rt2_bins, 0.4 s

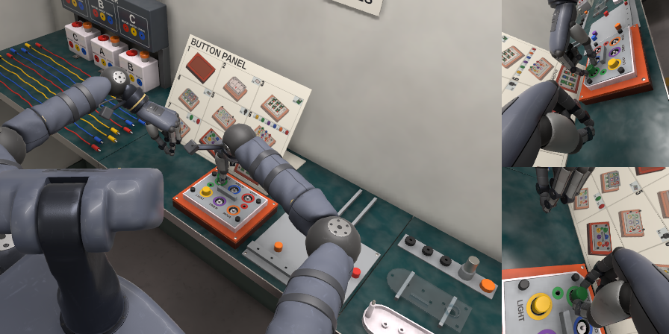R 606 171 919, -1 2 -100, 74 67 1, 7, tips 15 32 124, 15 63 125, 7 44 69, -10 41 61, -21 40 55. L 595 330 932, 5 -17 -98, -28 94 -18, 0, tips 14 -42 123, 18 -53 126, 6 -43 69, -10 -41 61, -21 -40 55. Camera -136 -293 1724, 67 34 -66, 51 -86 6

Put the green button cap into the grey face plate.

0 128 128 122 128 128 128 233 128 124 129 128 132 129 128 128 128 128 128 128 128 128 128 128 128 128 128 128 128 255 128 128 128 128 128 128 128 128 128 128 128 128 128 128 128
